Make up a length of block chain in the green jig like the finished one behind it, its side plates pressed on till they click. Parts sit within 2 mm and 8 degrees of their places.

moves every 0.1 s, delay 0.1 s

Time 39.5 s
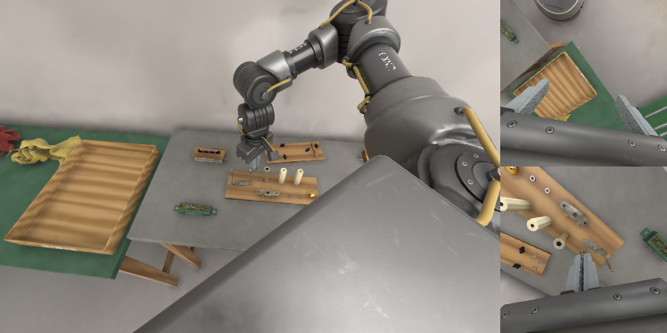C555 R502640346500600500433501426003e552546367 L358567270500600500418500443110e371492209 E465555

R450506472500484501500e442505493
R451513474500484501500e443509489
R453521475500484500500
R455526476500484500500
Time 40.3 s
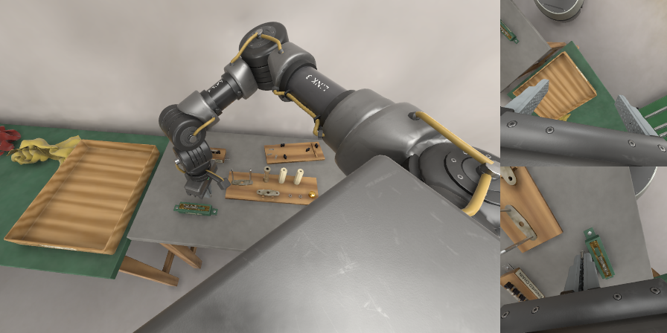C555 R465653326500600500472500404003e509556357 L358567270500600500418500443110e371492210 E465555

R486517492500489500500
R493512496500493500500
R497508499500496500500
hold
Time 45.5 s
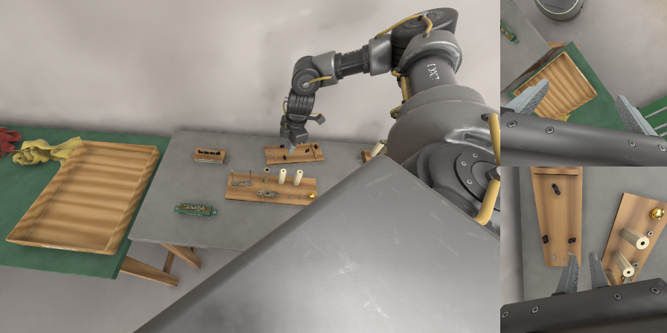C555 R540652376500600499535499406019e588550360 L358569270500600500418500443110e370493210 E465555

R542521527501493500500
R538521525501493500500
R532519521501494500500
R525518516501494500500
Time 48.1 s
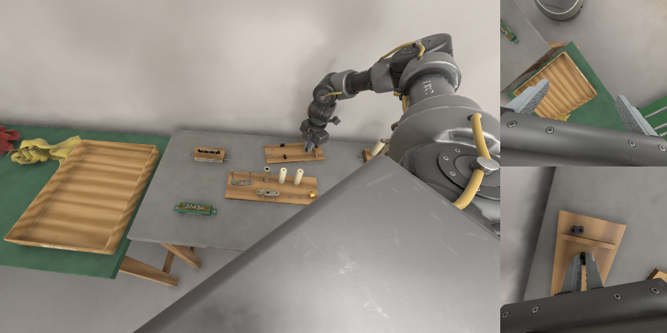C555 R564671391500600500551500414009e594560357 L358567270500600500418500443110e371492210 E465555

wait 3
R500495499
R499489499
R496482498
R492478495500502500500
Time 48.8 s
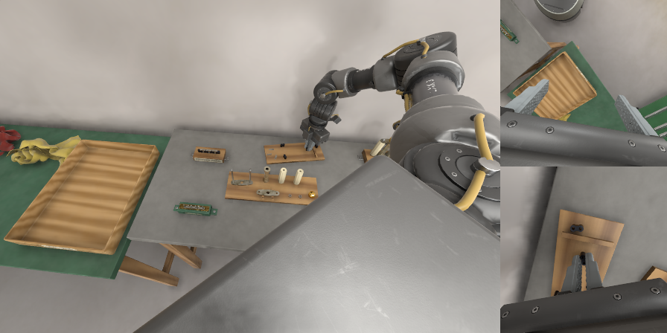C555 R563668391500600500551500414008e595559356 L358567270500600500418500443110e371492209 E465555

R482476489500504500500e501487501
R472475484499505500500e495488504
R462476480499505500500e489488506
R456478477500506500500
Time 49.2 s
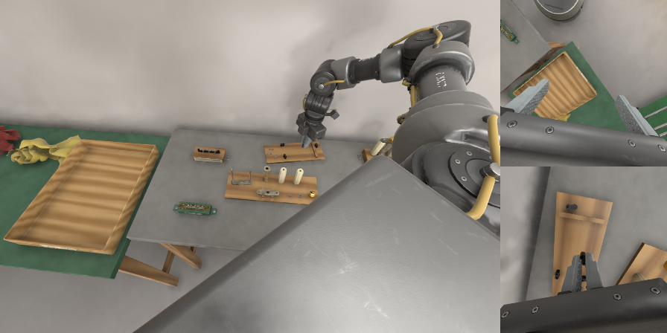C555 R555657386500600500546500411008e596554356 L358567270500600500418500443110e371492210 E465555

R455480475500506500500
R455480475500506500500
R454479475499506500500
R455481475499507500500
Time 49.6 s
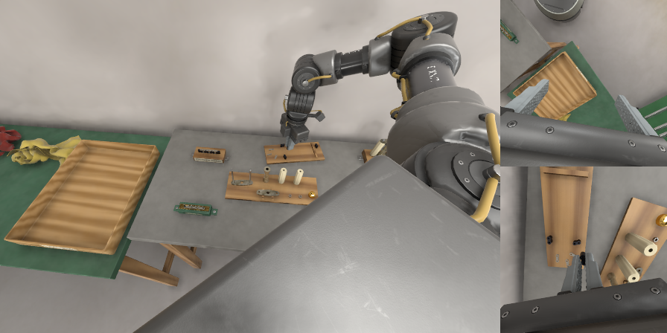C555 R537650376500600501538501408008e589551360 L358567270500600500418500443110e371492210 E465555

R454482475499507500500e464489512
R453483474500506500500
R453486474500506500500
R452490473500506500500
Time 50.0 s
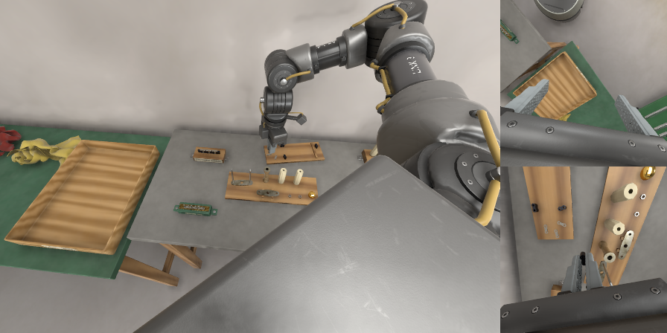C555 R518642365500600500530500405008e574547364 L358567270500600500418500443110e371492209 E465555

R452494474499507500500
R451497473499507500500e448500504
R452499473500506501500e447500500
R452500473500506501500e447500497
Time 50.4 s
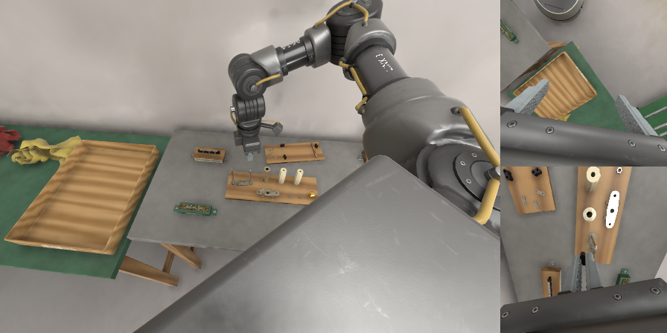C555 R498640355501600500520500402008e554547367 L358567270500600500418500443110e371492209 E465555

R451501473500506500500e444500494
R452502473500506500500e443496490
R452506474500506501500e445497487
R453512475500507501500
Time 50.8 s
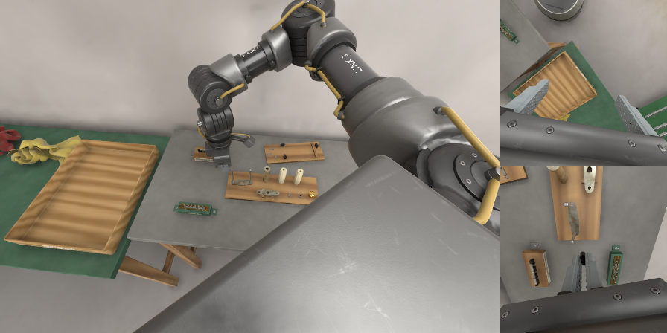C555 R478641344501600500512500401008e531546365 L358567270500600500418500443110e371492209 E465555

R454516475500507500500
R454518474500506500500
R457520476500506500500
R459521477500506501500
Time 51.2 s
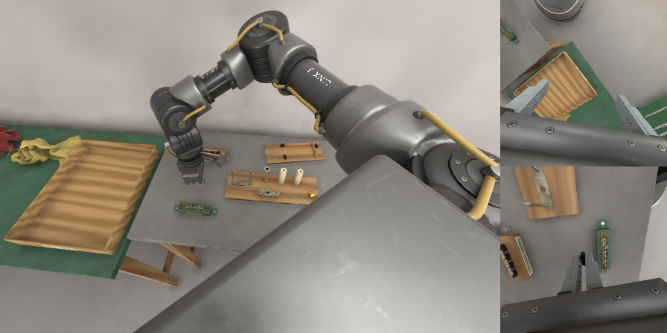C555 R459647333501600500503500400008e510551358 L358567270500600500418500443110e371492209 E465555

R464520480500506501500e464517477
R469518483500506501500e469514478
R478517488500506500500
R486515492500505500500
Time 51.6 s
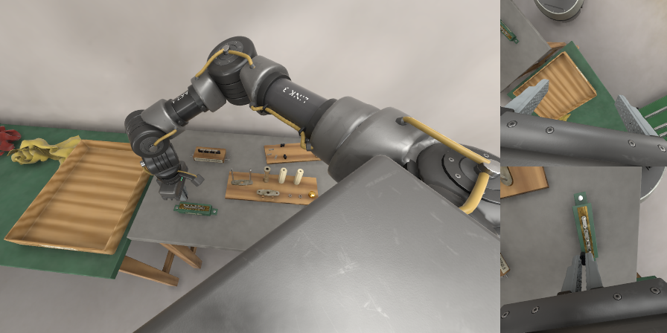C555 R445656326501600500494500400008e495558348 L358567270500600500418500443110e371492210 E465555

R493512496
R497507499501501501500
R500504500
hold
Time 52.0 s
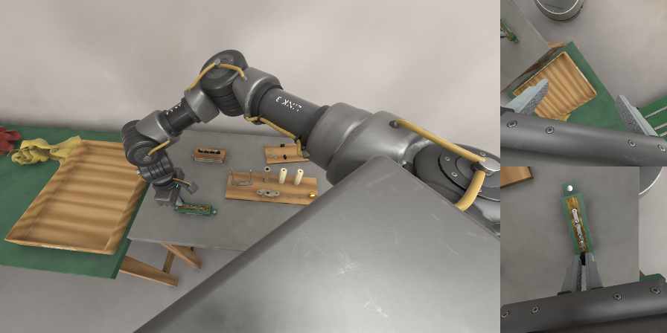C555 R442660324500600500490500401008e491562344 L358568270500600500418500443110e371492209 E465555

hold
hold
R501503500
R501506499
R501506499
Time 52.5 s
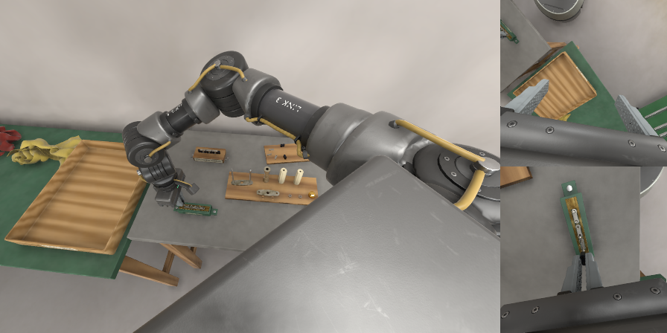C555 R442661324500600500490500401008e491563345 L358567270500600500418500443110e371492210 E465555

R500504500
R500503500
R500503500
R501503500
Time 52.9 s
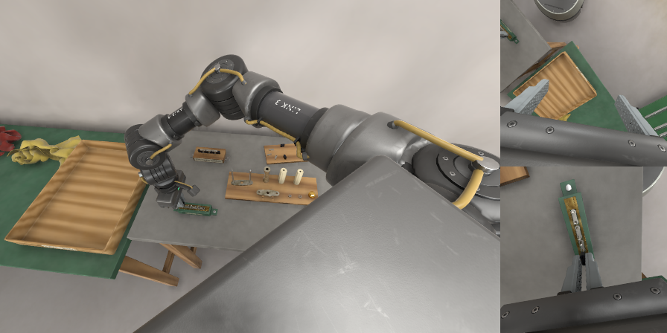C555 R442663324500600500490500400008e491564344 L358567270500600500418500443110e371492210 E465555

R501504500
R501506500
R500507500
R500506500
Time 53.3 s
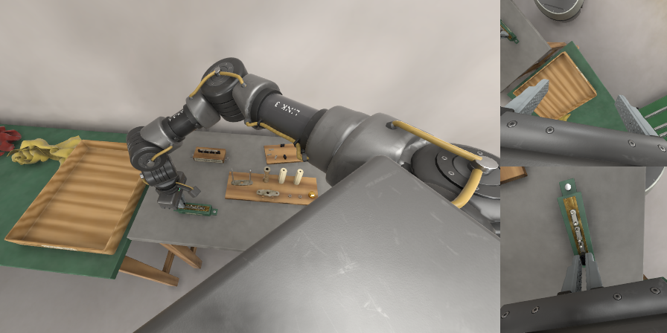C555 R442665324500600500490500400008e491566344 L358567270500600500418500443110e371492210 E465555

R500504500
R500504500
R500503500
R500502500
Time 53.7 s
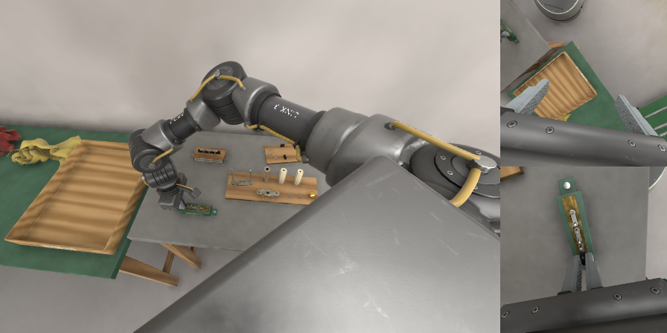C555 R442667324500600500490500401008e491567343 L358567270500600500418500443110e371492210 E465555

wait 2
R501500499499500500511
hold
R500500500
hold
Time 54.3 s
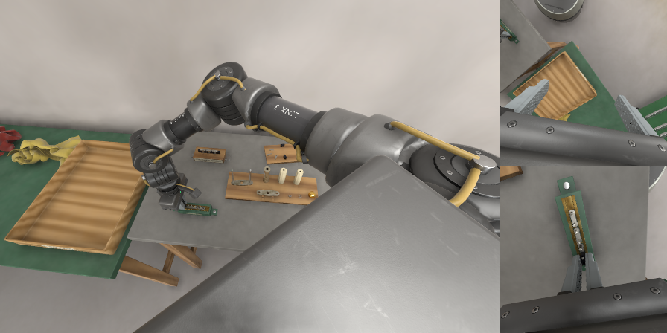C555 R442667324500600500490500400009e491568343 L358567270500600500418500443110e371492210 E465555

R500499500
R500494500
R501488500
R504482502501502500500
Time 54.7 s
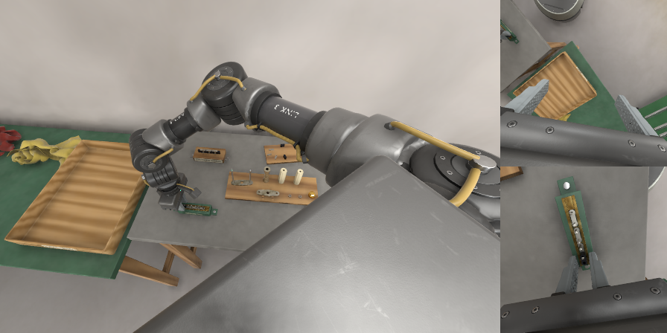C555 R442667324500600500490500401019e491567344 L358567270500600500418500443110e371492210 E465555

R510478506501504500500
R518475511500507500500e518481517
R528474517499510500500e528479523
R535474521499511500500
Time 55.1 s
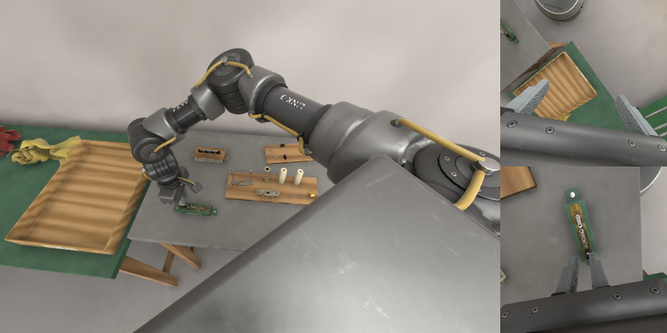C555 R446658326500600500485500401019e495561348 L358568271500600500418500443110e371492210 E465555

R540474524500512500500
R543476525500512500500
R543477526500513500500
R544480526500513499500e545478518
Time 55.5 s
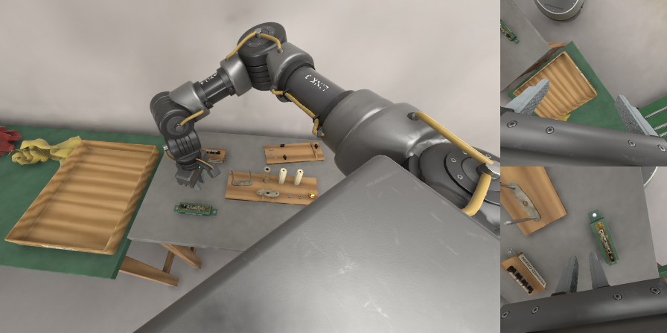C555 R461648335499600500468500405019e512554358 L358568270500600500418500443110e371492209 E465555

R545483527500513499500e544473514
R547489527499512499500e548480512
R547494528499512500500e552492510
R548498528500513500500e554498508
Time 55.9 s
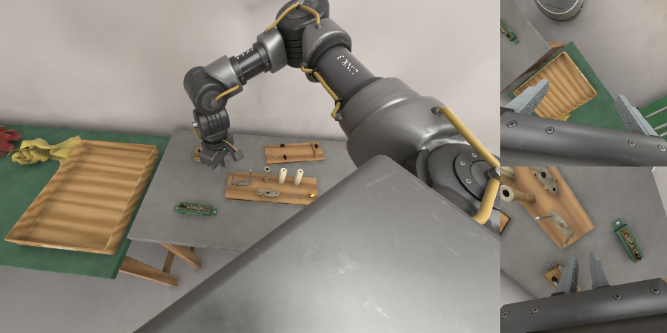C555 R480641346500600500452500412019e531545365 L358567270500600500418500443110e371492210 E465555

R549500529500513500500e552499504
R549501529500512500500
R548502528500512500500
R546507527500513499500
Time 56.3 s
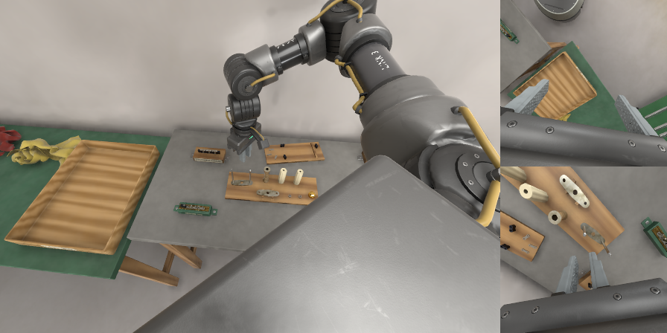C555 R499640358500600500437499422019e553545367 L358567270500600500418500443110e371492209 E465555

R545513527500513499500
R543521526501512500500
R542527525501513500500
R539530523500513500500
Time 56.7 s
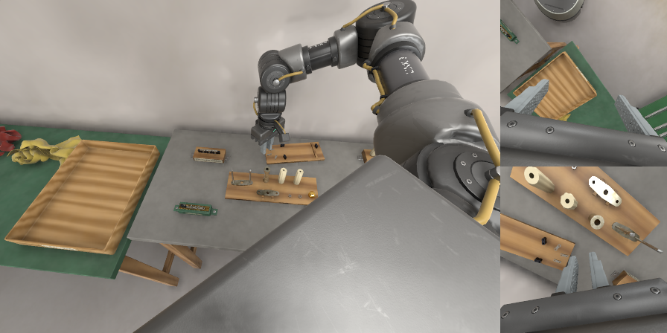C555 R518645369500600500424500435019e572549365 L358567270500600500418500443110e371492210 E465555

R536531522500513500500
R531529518500512500500
R525526515501512500500
R518522511501511500500
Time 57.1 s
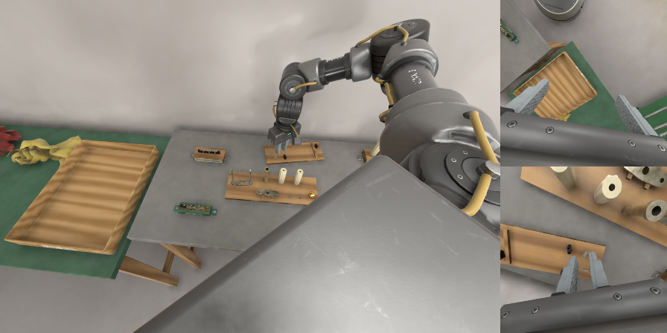C555 R533658378500600499414499450019e582556362 L358567270500600500418500443110e371492209 E465555

R511518507501509500500
R506513503500506500500
R502508501500503500500
hold
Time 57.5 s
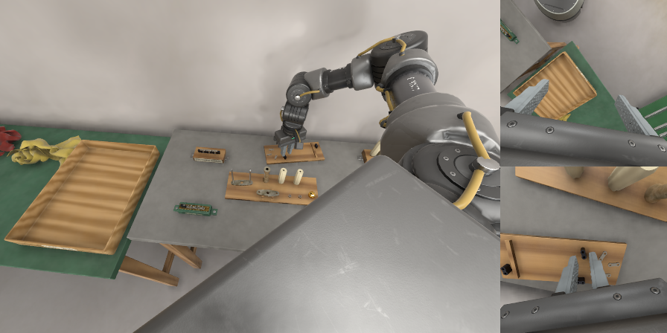C555 R538666381500600500408500461019e584560361 L358567270500600500418500443110e371492209 E465555

hold
hold
hold
R500504500
R499507500
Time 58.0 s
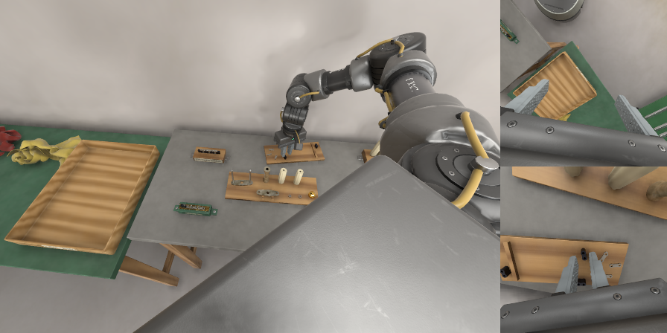C555 R538667381500600500407500462019e584561361 L358567270500600500418500443110e371492210 E465555

R499508500
R499507500
R500506500
R500505500
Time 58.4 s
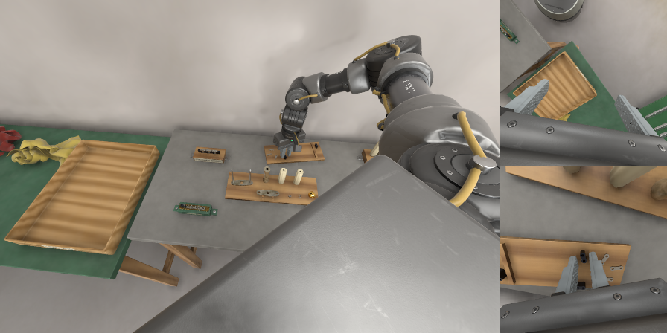C555 R538669381500600500407500462019e582562361 L358567270500600500418500443110e371492209 E465555

hold
R500501500
hold
R500500500500500500481
hold
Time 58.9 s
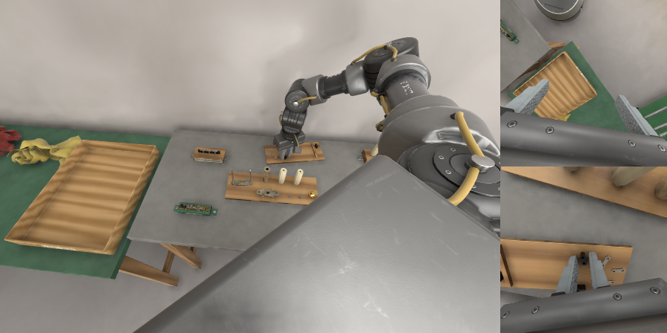C555 R538671381500600500407500462019e582563361 L358567270500600500418500443110e371492209 E465555

hold
hold
hold
hold
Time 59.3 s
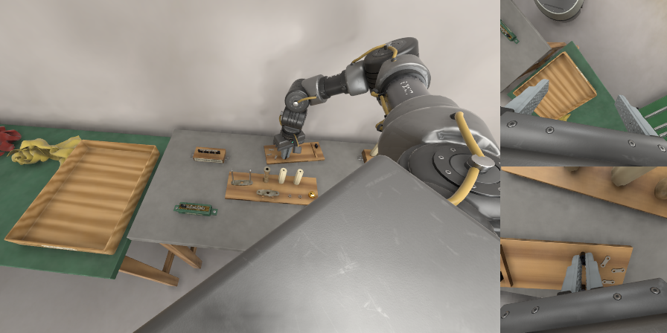C555 R538671381500600500407500462008e582563361 L358567270500600500418500443110e371492209 E465555

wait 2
R500495499
R500489499e501491501
R497481498500499500500
R493475495500496500500
R485470490500493500500
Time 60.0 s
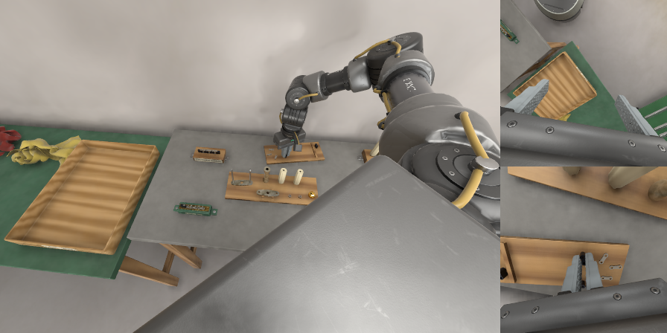C555 R538667381500600500408500462008e583560361 L358567270500600500418500443110e371492209 E465555

R477467485500490499500
R469465480500488499500
R463465476499486500500
R460467474499486500500e472481508 Le500501500
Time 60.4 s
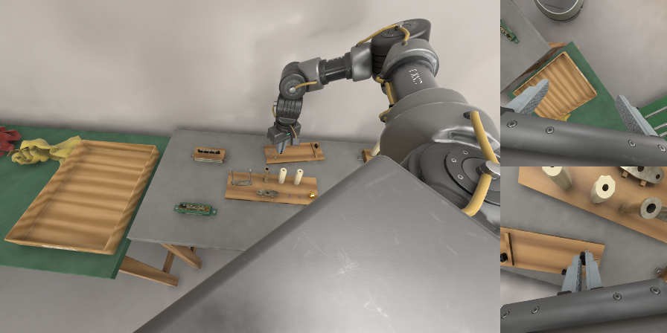C555 R529654375500600501413500450008e580554363 L358567270500600500418500443110e370492210 E465555

R458470473499486500500e465481508
R456478471500486500500e460485508
R452487469500486500500
R451495468500487500500
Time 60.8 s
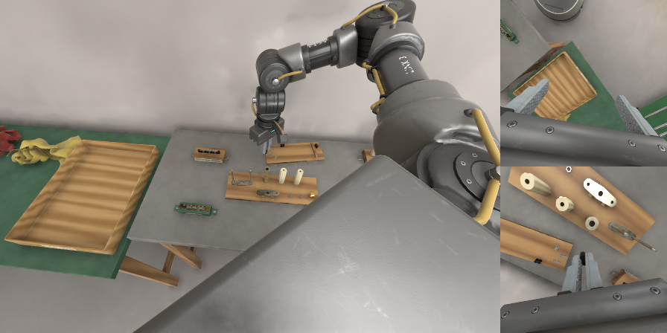C555 R512642365500600500425500434008e567547366 L358568270500600500418500443110e371492210 E465555

R451498468500487500500
R451499469500486500500
R451501468499486500500e443501495
R452503468499486500500e444501492
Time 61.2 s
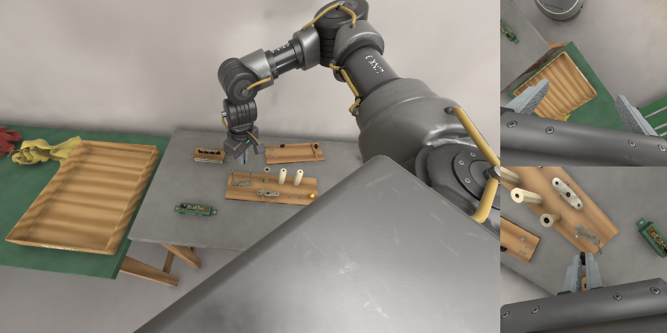C555 R492641351500600501439501420008e545548367 L358568270500600500418500443110e370492209 E465555

R452506468500486501500e445505488
R452512469500486501500e446509486
R454518470500487500500e446514482
R456522472500487500500e449516479
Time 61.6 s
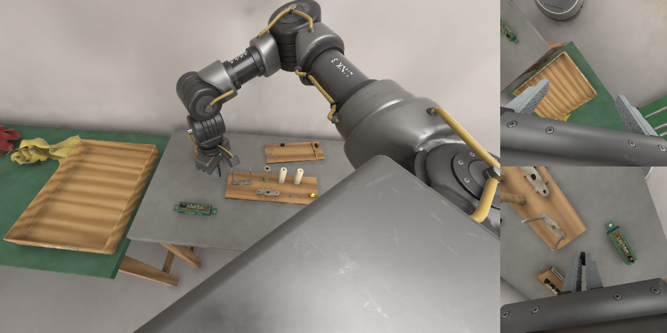C555 R472642339500600500456500410008e522548363 L358567270500600500418500443110e371492210 E465555

R459525472500486501500
R463522477500486501500
R471521481500487501500
R479519486500488501500
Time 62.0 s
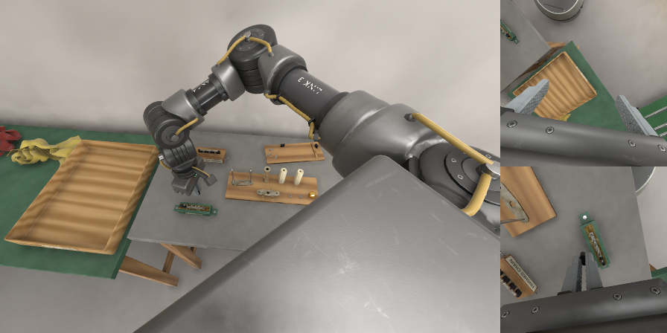C555 R455652328500600500474500403008e503556354 L358567270500600500418500443110e371492210 E465555

R486517491500490501500
R492512495500493500500
R497507498
R500503500500499500500
